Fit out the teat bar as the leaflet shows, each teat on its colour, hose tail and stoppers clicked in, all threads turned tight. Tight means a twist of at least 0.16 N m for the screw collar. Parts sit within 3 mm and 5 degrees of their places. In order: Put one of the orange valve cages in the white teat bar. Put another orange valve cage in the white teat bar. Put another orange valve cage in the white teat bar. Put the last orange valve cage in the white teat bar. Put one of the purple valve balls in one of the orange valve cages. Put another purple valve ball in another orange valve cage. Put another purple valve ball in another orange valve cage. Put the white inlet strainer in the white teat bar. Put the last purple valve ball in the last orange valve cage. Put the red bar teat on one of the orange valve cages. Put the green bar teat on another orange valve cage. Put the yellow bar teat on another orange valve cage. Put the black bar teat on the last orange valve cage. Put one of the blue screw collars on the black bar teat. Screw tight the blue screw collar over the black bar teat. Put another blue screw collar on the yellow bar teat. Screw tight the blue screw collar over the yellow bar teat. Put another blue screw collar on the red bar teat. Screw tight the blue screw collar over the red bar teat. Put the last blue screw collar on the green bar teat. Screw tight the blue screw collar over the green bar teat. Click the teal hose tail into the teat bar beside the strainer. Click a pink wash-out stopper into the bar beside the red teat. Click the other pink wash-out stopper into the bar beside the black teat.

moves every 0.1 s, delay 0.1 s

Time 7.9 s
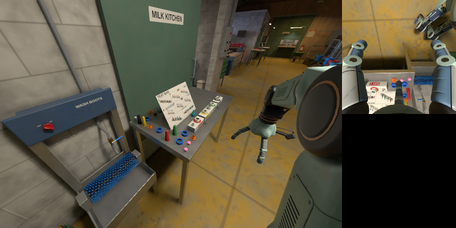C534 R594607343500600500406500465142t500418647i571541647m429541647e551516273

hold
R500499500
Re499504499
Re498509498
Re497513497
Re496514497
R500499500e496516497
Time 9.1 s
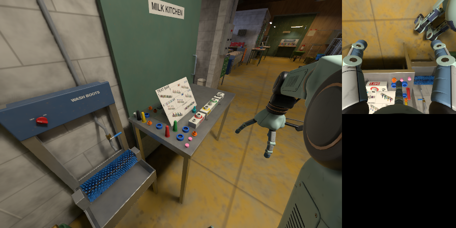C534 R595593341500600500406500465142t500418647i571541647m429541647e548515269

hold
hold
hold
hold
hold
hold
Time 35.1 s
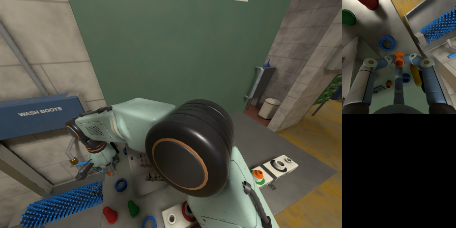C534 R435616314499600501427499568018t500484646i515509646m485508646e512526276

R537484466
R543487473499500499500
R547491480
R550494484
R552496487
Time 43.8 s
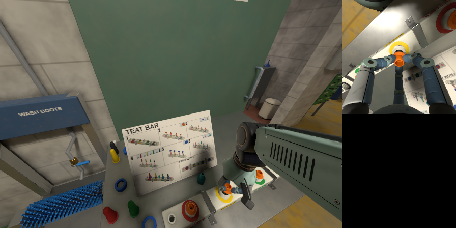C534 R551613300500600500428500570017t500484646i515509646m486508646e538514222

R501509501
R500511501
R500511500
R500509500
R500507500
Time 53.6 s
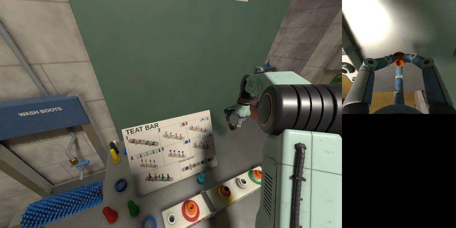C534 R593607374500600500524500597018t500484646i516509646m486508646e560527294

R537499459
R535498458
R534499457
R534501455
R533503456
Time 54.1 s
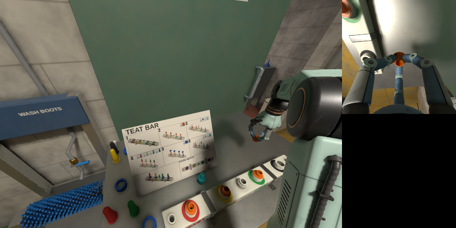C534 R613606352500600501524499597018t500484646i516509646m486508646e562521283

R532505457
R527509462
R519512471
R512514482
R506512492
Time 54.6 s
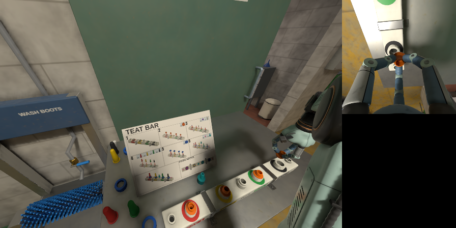C534 R627611332500600501524499597018t500484646i516509646m486508646e564519279

R502507497
hold
hold
Ri489495494m508493495
R500501500
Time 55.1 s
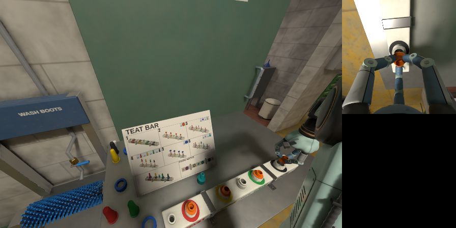C534 R628613330500600500524500597018t500484646i516509646m486508646e565520279

R499505500
R499509499
R500511499i491495496m510495495
R500510500
R500509500
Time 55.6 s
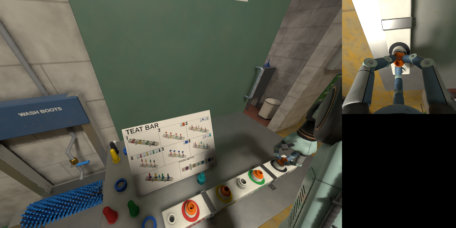C534 R628617330500600500524500597018t500484646i515509646m485508646e566520280

R500507500
R500504500
hold
hold
Rt500505498i493495497m508496497
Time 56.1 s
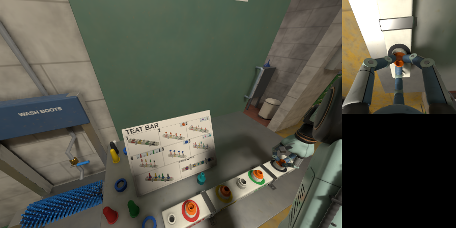C534 R628620330500600500524500597018t500484646i515509646m485508646e566521280

R500501500t500502499i498498499m503499499
Rt500499500i501501500m499500500
R500499500t500497500i502502500m497501500
R500493500t500495500i504503500m495502500
R498486502t500493500i506503500m494503500
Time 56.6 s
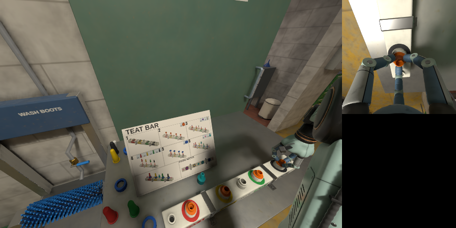C534 R628619330500600500524500597024t500480646i518511646m482509646e566520280

R491478507500499500500i504502500m496503500
R483473515500497500500
R473474524500495500500
R465480530500493500500
R460484533500492500500
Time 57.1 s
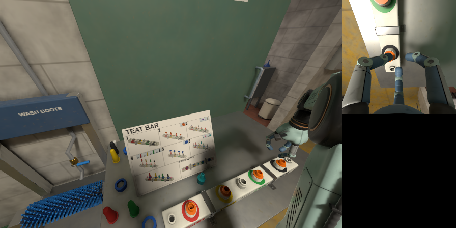C534 R617606340501600500517500599034t500475646i521513646m478512646e560519278

R460486534500492501500
R459487534500492501500
R459488533500492501500
R459487533501492500500
R460487532501492500500
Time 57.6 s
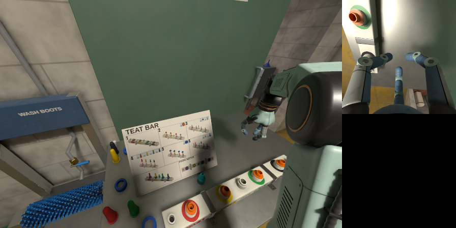C534 R594599358501600500502500600034t500475646i521513646m478512646e555520282

R460488533500492501500
R460489535500491501500
R460490537500491501500
R461491537501492501500
R462493538501492501500
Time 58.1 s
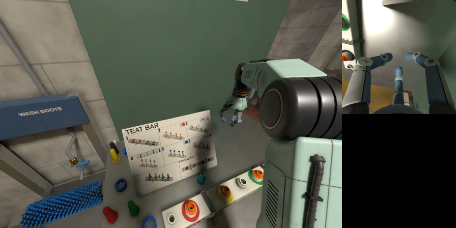C534 R572593377500600500486500599034t500475646i521513646m478512646e552525292

R463496538500492500500
R460501537500492500500
R458506534501492501500
R457511528501492501500
R455517523500492500500
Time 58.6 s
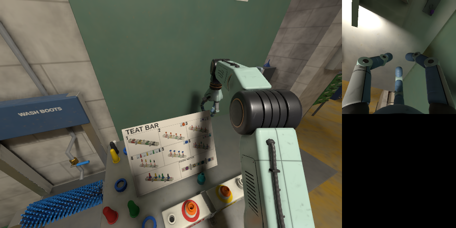C534 R548595396500600500470501595034t500475646i521513646m478512646e547538308

R455523516500493500500
R454528509501494501500
R456531503501494501500
R458534499500495501500
R462538497500496500500
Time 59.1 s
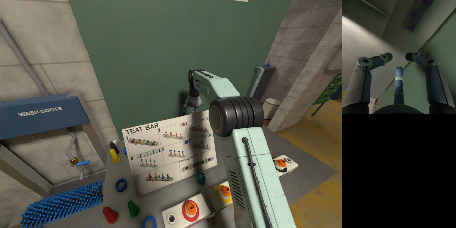C534 R526610399500600499461501592034t500475646i521513646m478512646e538544313

R466540496501496500500
R474537495501497501500
R482534496500498501500
R491525498
R496516499
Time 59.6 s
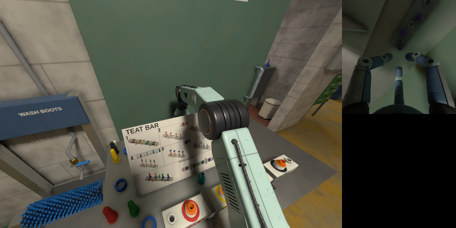C534 R514628397500600500457500590034t500475646i521513646m478512646e532547314

R499507499
hold
hold
hold
R498506497t500504500i497498500m504498500
R495512494
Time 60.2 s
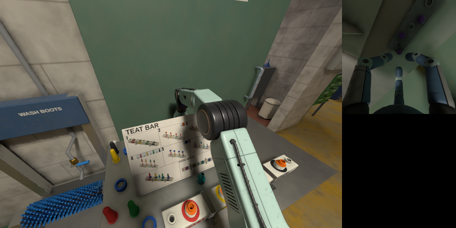C534 R513631396500600500457500590032t500476646i521512646m479512646e532547314

R495515495t500504500i497498500m504498500
R498514497t500504500i497498500m504498500
R499511499t500504500i497498500m504498500
R500507500t500504500i497498500m504498500
R500503500t500504500i496498500m504497500
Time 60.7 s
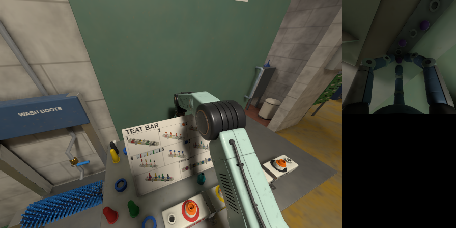C534 R512637395500600500457500590020t500483646i516509646m485509647e531548315

Rt500504500i496498500m504497500
Rt500504500i496498500m504497500
Rt500504500i496498500m500501500
Rt500502499i497498498m504498497
Ri496497497m505497496
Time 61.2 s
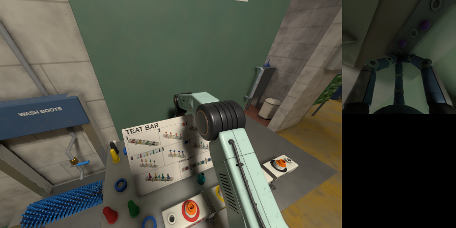C534 R512638395500600500457500590013t500487647i513508647m487507647e531548315

Rm505497497
Ri497498498
R500498500t500503498m503499499
R500490500
R501479500
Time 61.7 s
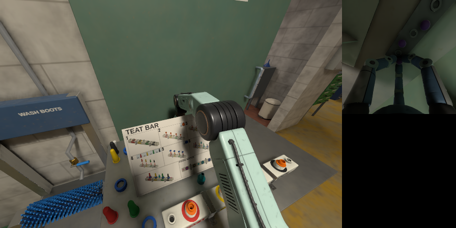C534 R512636395500600500457500590013t500486646i513508646m488507646e531547314

R508467502
R517460505
R527460508500501500500
R535462510
R541466510500501500500
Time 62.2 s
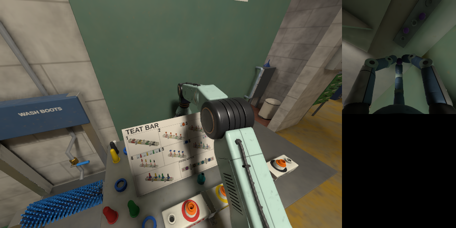C534 R520618398500600500457500590013t500486646i513508646m488507646e537544313

R545468509
R545471507500501499500
R546473505500502499500
R548475500
R549479495
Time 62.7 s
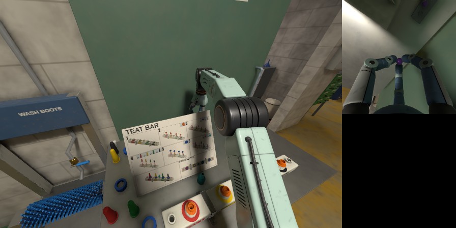C534 R548600401500600500459500591013t500486646i513508646m488507646e547545314

R550482487500501500500
R549486480
R546491473
R543496468
R540501464
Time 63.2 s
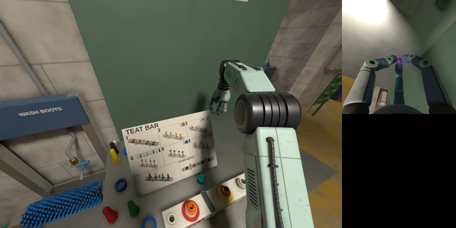C534 R571594392499600501460499592013t500486646i513508646m488507646e556535304

R539505461499499499500
R537508461
R536510461
R535510460i496499498m503497499
R535511458499499500500
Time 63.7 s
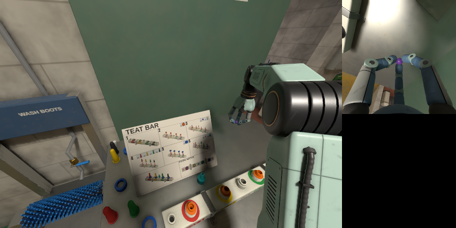C534 R592598371500600500459499591013t500486646i513508646m488507646e558524290

R534510459
R534509460500499499500
R536509459500499499500
R536508459
R536509459499499500500
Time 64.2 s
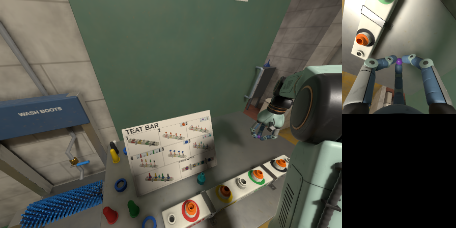C534 R614604346500600501458499591013t500486646i513508646m487506647e560520281

R534510462
R529514468i498498499m504499498
R522518475
R513516485
R506513493
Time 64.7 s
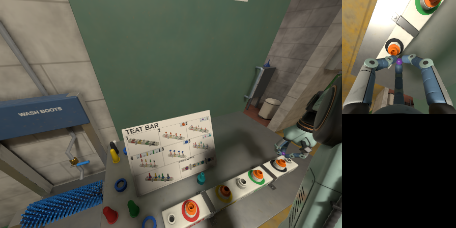C534 R627611331499600500457499590013t500486646i513508646m488507646e564519278

R501508498
hold
hold
hold
R501504501
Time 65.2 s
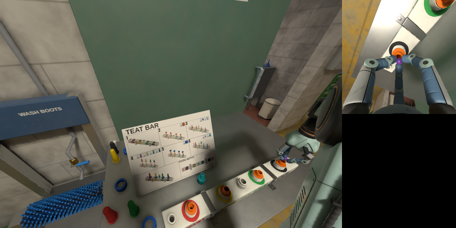C534 R628613330500600500457500590013t500486646i513508646m488507646e565519279

R502507501
R501507501
R500505500
hold
hold
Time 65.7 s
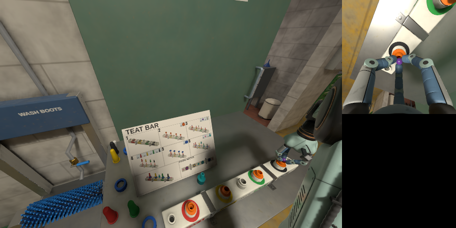C534 R628616331500600500457500590013t500486646i513508646m488507646e566520280

hold
Rt500501499i498499499m502499499
R500501500t500501500i499500500m501500500
Rt500498500i502501500m498501500
Rt500496500i504502500m496502500
Rt500490500i508505500m491505500
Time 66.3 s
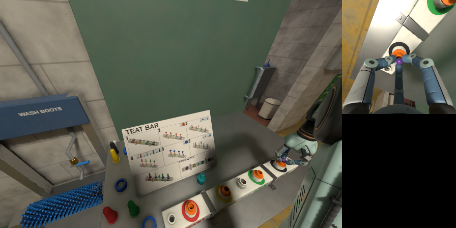C534 R628616331500600500457500590019t500483646i516509646m485508646e566520280

Ri506503500m492505500
hold
hold
hold
Rt500499501i501501501
R500496500
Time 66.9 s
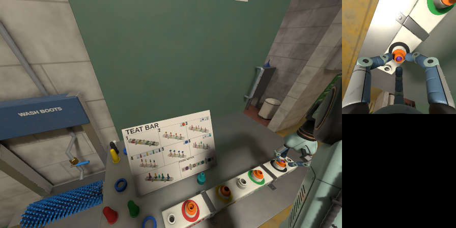C534 R628616331500600500457500590033t500475646i521512646m478512646e566520280

R500489500
R496482505500501500500
R489476513500504500500
R481477524500507500500
R474483534500510500500
